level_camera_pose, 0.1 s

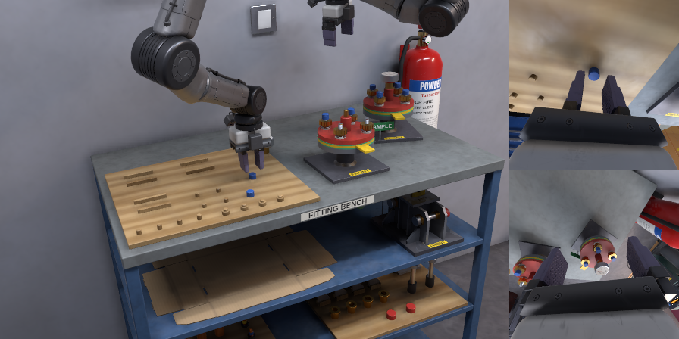R 239 317 1628, 7 99 14, 61 -16 78, 94. L -41 556 1238, 0 100 0, 93 0 37, 30. Base. Camera 609, -2 42 91, 100 6 0
R560579657507599514561484578094 L490639559500600500593500537030 B500500500

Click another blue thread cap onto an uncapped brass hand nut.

L490640559500600500593500537030
